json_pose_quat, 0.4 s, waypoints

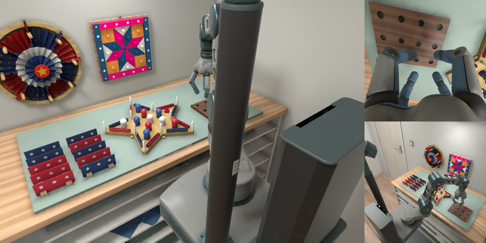R 499 -285 105, -1 0 -100, 60 80 0, 59, tips 0 -39 158, 39 0 158, 0 39 157, -38 0 158. Base. Camera -294 425 630, 68 -49 -55, -59 -81 -1
{"arm": {"position": [0.499, -0.285, 0.105], "rotation": [0.005, -0.315, -0.949, 0.001], "gripper": 0.059, "thumb": [0.000, -0.039, 0.158], "index": [0.039, 0.000, 0.158], "middle": [0.000, 0.039, 0.157], "ring": [-0.038, 0.000, 0.158]}, "base": [0.000, 0.000, 0.000]}

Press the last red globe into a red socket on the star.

{"arm": {"position": [0.520, -0.361, 0.081], "rotation": [0.002, -0.393, -0.920, 0.002], "middle": [0.000, 0.040, 0.157], "ring": [-0.039, 0.000, 0.157]}}
